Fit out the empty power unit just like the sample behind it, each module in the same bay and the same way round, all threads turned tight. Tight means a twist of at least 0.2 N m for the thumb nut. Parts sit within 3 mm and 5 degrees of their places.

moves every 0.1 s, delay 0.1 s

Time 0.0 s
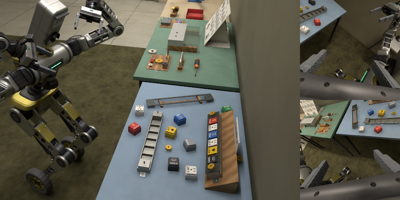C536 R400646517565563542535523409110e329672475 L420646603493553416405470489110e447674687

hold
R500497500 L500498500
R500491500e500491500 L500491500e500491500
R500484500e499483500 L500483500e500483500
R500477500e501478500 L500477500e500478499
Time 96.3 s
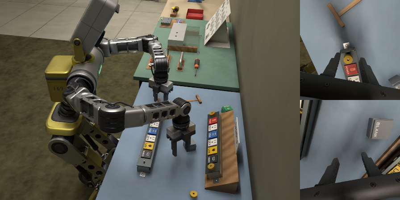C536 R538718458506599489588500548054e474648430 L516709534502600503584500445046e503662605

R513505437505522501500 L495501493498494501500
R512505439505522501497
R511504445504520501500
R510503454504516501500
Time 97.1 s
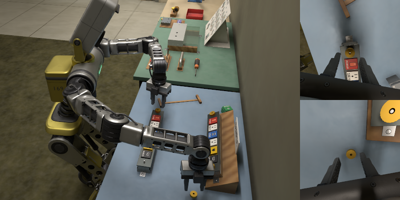C536 R547721418500600501600500501047e476657429 L514710532500600500588500452046e503663603

hold
hold
hold
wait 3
R501507500500496500500 L500509500
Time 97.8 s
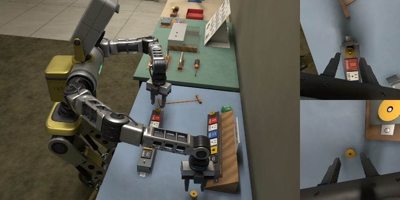C536 R547721418500600500600500501047e476657430 L514710532500600500588500452046e503663603

R501515500500492501500 L500517501
R501520500500493501500 L500521501
R500519500 L500519500
R500512500 L500512500
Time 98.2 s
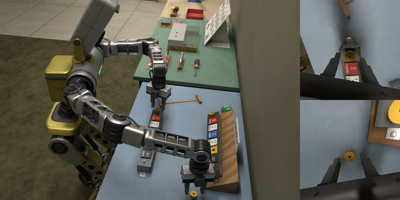C536 R547727418499600500600501509047e477660430 L514716532500600500588500452046e503666603

Re500499501 L500504500
hold
R500499500500500500468 L500499500500500500469
hold
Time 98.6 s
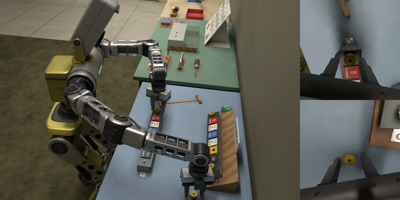C536 R547730418500600500600500509047e478660431 L514719532500600500588500452046e503668603

L500500500
hold
hold
hold
R500493500
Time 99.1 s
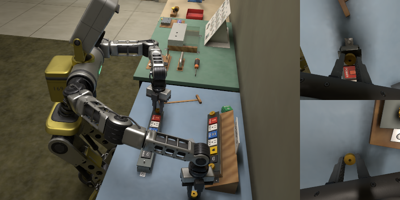C536 R547730418500600500600500509025e478660431 L514719532500600500588500452026e503668603

R498486501500498500500
R488477508500492499500
R477473516500484500500
R465477523500476500500
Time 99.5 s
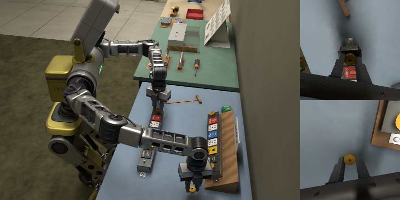C536 R544722420500600500598500518025e474658428 L514719532500600500588500452026e503668603

R456485530500470501500
R451488533501467501500
R450488534501466501500
R449488534500465501500
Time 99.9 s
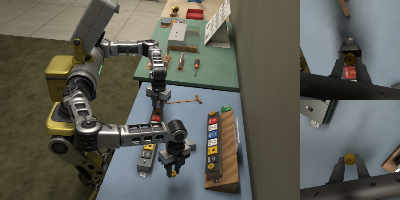C536 R525715433500600500581500559025e456656418 L514719532500600500588500452026e503668603

R450489534500465501500
R454492531500468502500
R461497526501473502500
R475505516501483501500
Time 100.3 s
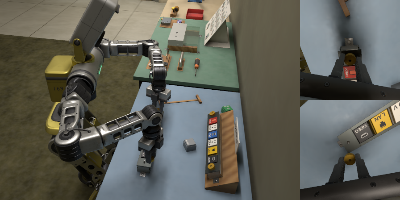C536 R504711446500600499543501590025e441662414 L514719532500600500588500452026e503668603

R490511507
R498510502
hold
hold
